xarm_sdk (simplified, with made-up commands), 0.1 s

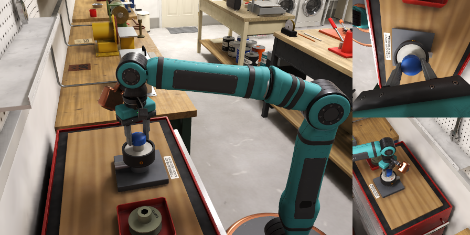R 504 -323 149, 0 0 -100, 100 -3 0, 48. Camera 865 381 687, -50 -70 -51, -81 58 1
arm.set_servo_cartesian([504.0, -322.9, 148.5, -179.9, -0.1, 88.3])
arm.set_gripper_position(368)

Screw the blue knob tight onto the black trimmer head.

arm.set_servo_cartesian([504.2, -323.3, 148.4, -179.8, -0.1, 52.5])
arm.set_gripper_position(293)
